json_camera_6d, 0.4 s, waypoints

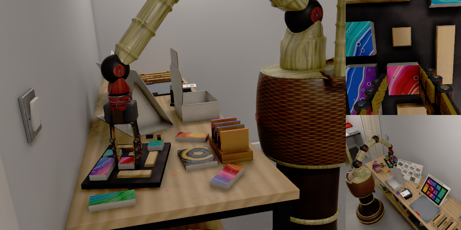R -141 132 1046, 8 95 30, 99 -5 -12, 49. Base. Camera 1307, -8 -95 -29
{"arm": {"position": [-0.141, 0.132, 1.046], "rotation": [0.097, -0.305, 0.947, 0.992, -0.050, -0.117], "gripper": 0.049}, "base": [0.000, 0.000, 0.000]}

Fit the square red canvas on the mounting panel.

{"arm": {"position": [-0.140, 0.133, 1.047], "rotation": [0.106, -0.313, 0.944, 0.990, -0.054, -0.129], "gripper": 0.064}, "base": [0.000, 0.000, 0.000]}
